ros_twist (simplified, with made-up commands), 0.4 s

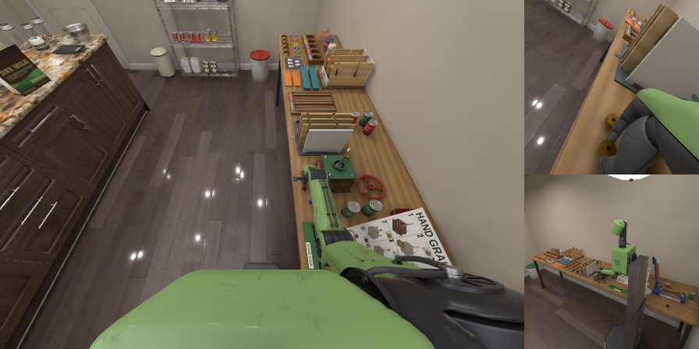R 581 -218 18, 0 0 -100, 99 -15 0, 12, tips 15 28 124, 15 64 125, 7 45 63, -10 43 55. Base. Head 0 58. Camera 119 0 803, 53 0 -85, 0 -100 0

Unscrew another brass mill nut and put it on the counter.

twist: {linear: {x: 0.000, y: -0.002, z: 0.124}, angular: {x: 0.00, y: 0.00, z: -0.02}}
gripper: {position: 0.023}
thumb: {thumb_x: -0.001, thumb_y: -0.020, thumb_z: 0.000}
index: {index_x: 0.000, index_y: 0.019, index_z: 0.000}
middle: {middle_x: 0.000, middle_y: -0.003, middle_z: 0.015}
ring: {ring_x: 0.000, ring_y: -0.001, ring_z: 0.012}
cmd_vel: {linear: {x: 0.000, y: 0.000}, angular: {z: 0.000}}
head: {pan: 0.00, tilt: 0.00}
